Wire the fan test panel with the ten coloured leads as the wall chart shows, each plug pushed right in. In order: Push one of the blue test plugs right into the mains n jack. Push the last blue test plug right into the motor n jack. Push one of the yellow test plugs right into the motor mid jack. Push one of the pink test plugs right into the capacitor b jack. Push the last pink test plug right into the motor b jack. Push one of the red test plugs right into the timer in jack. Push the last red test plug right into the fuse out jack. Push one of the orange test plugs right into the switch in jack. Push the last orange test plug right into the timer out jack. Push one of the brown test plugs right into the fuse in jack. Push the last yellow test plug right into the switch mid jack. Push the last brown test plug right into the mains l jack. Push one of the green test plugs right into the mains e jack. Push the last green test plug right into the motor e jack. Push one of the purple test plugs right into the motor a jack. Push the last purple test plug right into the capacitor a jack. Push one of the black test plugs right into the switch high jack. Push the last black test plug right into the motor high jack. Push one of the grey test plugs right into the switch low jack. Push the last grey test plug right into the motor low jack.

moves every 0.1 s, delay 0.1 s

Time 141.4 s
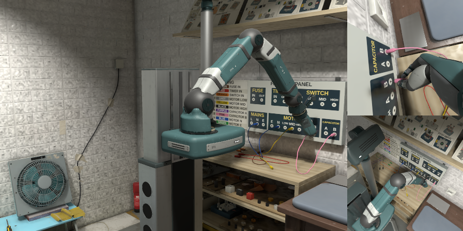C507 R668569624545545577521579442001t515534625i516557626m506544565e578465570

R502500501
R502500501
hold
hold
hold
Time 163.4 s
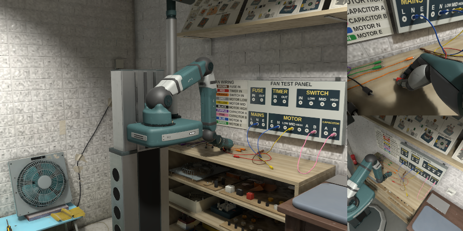C507 R574607694499562578600500502000t517536625i516556626m507545563e537488641

R500503501511503500500t499503499i500497499
R500502500t500499500i500501500
Rt500497500i500503500
Rt500496500i500505500
hold
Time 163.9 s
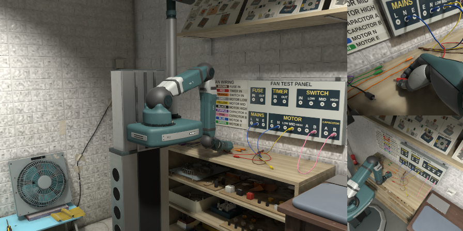C507 R574607695502551586600499498003t517533625i516558626m507545563e539495644

Ri499504500
hold
Ri499503500
R500501498i499503501
R500501496500501500500t498507499i500497500m499499511
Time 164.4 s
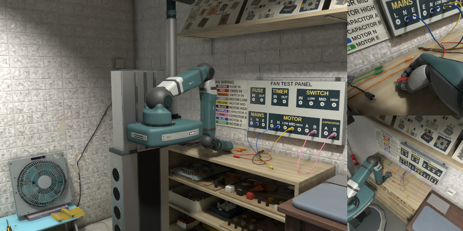C507 R574607695502551586600499498007t517530625i516560625m507545563e539495644

Ri500496500
Ri500494500
Rt499502499i500496499
Rt499506498i501492497m500500498
Rt500508497i502490496m500500497
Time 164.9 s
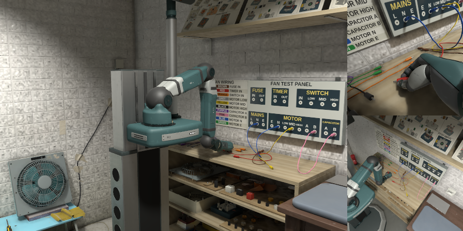C507 R574607694503551586600499497002t517534624i516559626m506544574e540495643

hold
Rt499510497m500500497
Rm500500497
Ri500492497m500500497
Rm500500497
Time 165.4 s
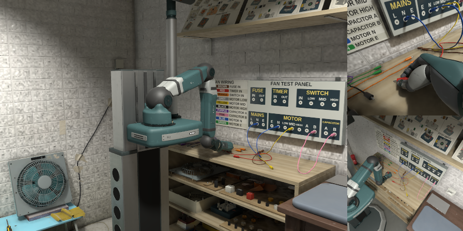C507 R574607694503551586600500497001t517535624i517557625m506544569e540495643

R500500499t499511497i501490497m500500497
R500496498t500514495i502487495m500500497
R500490497i502486495m500500497
R500484498t501512497i502489496m500500497
R499483498t500507498i501493498m500501498
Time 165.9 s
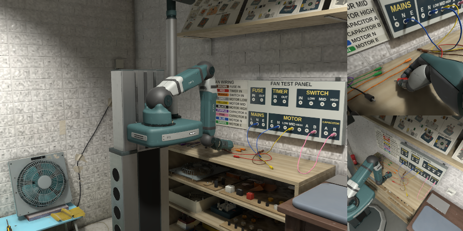C507 R574605693503551586600500497000t516536624i516557625m506544565e539493643

R500489499t500506498i501495498
Rt500506498
Ri501494498m500500501
hold
R499501500
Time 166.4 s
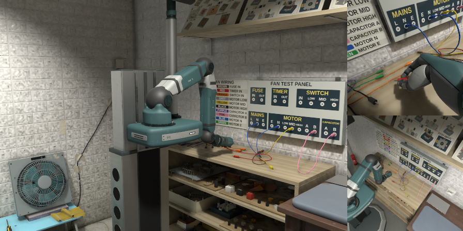C507 R574601693503552586600499497001t516535624i516557625m506545564e538489641

R499508500502501500500
R500515500503501500500t501505499m500500501
R500516500502501500500
R500513499t500504499i500496499
R500507499t500502500i500499500
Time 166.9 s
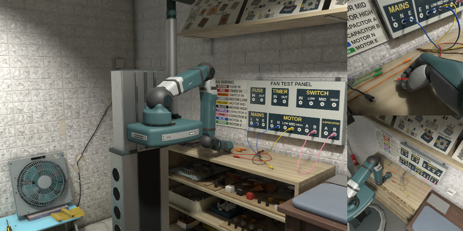C507 R574606693504549587600500496001t516535624i516557625m506545565e540495643

R500503500t500499500i500501500m500500499
Rt499497500i500503500
hold
Ri499503500
Ri499503500
Rt499498500
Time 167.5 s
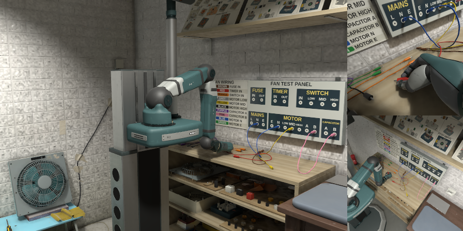C507 R574607693504549587600500496004t517533624i516559625m506545564e540497644

R500501499i499504501
R500501495500501500500t498498500
R499501492t497504500i499499501m500499511
R499501494t498504500i500497500
Rt498505500i500495500
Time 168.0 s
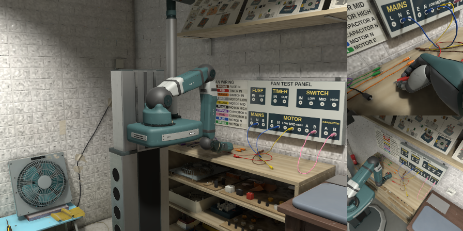C507 R574607691505548588600499495005t517532624i516561626m506544566e541497643

Rt499502499i500496499m500500502
Rt499507498i501492498m500500498
Rt500511496i502488495m500500497
Rt500512496m500500497
Rt500513496i502489496m500500497
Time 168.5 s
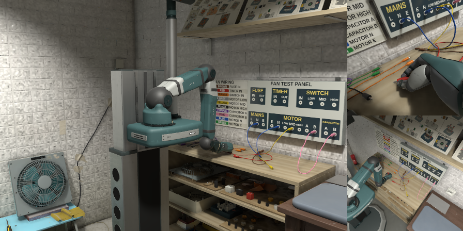C507 R574607691505548587600499495001t517534624i516558625m506544573e541497643

Rt499512496m500500497
Rm500500497
Rm500500497
R501500499t499513496i501488496m500500497
R501495497t499514495i501487495m500500497
